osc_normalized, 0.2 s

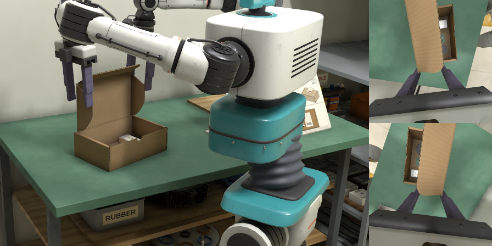R 502 -113 189, 2 8 -100, 99 -17 1, 68. L 543 120 188, -1 -8 -100, -98 18 0, 68. Base. Camera -509 1312 707, 48 -81 -35, -85 -52 4

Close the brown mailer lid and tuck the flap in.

[0.001, 0.005, -0.001, -0.001, 0.000, 0.029, -0.06, 0.002, -0.008, 0.000, 0.001, -0.001, -0.036, -0.06, 0.000, 0.000, 0.000]
